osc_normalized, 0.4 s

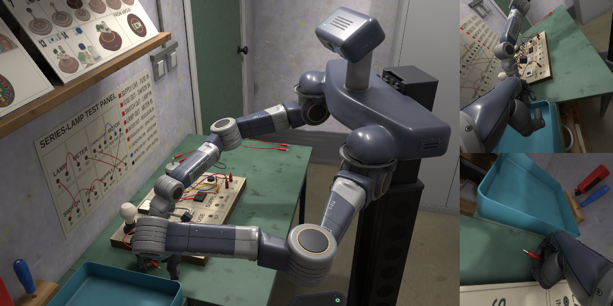R 645 84 11, 0 -1 -100, 75 66 0, 0, tips 18 37 105, 18 57 107, 7 45 63, -10 42 56, -22 41 51. L 554 260 158, 0 0 -100, 8 100 0, 10, tips 18 -30 106, 18 -65 108, 6 -44 75, -10 -40 66, -21 -39 59. Base. Camera 475 969 874, -8 -86 -50, -99 12 -5

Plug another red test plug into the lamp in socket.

[0.035, -0.198, 0.302, -0.237, -0.184, -0.165, 1.00, -0.006, -0.008, 0.007, -0.004, 0.008, 0.002, 0.000, 0.000, 0.000, 0.000, 0.000, 0.000, 0.000, 0.000, 0.000, 0.000, 0.000, 0.000, 0.000, 0.000, 0.000, 0.79, 0.000, 0.000, 0.000, 0.000, 0.000, 0.000, 0.000, 0.000, 0.000, 0.000, 0.000, 0.000, 0.000, 0.000, 0.000, 0.000, 0.000, 0.000]
